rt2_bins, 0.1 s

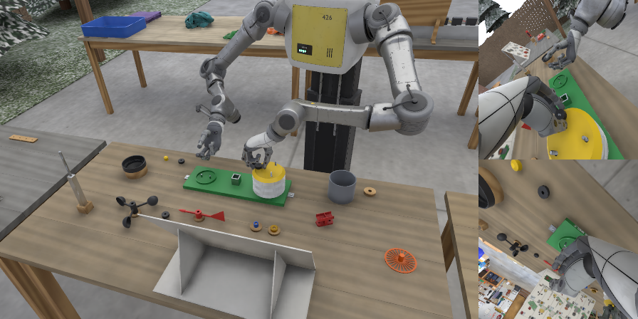R 621 -218 129, 94 30 16, 15 7 -99, 19, tips 16 33 134, 26 68 136, 6 69 135, -11 43 71. L 577 10 120, -1 0 -100, -35 94 0, 20, tips 15 -32 135, 25 -68 136, 7 -69 136, -11 -44 71. Base. Camera 1369 545 847, -64 -50 -59, -57 82 -7

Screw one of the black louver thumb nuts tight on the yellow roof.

0 128 128 128 128 128 128 207 128 128 128 128 128 128 128 128 128 128 128 128 128 128 127 129 129 100 251 130 118 124 127 133 126 128 132 126 128 128 126 128 128 128
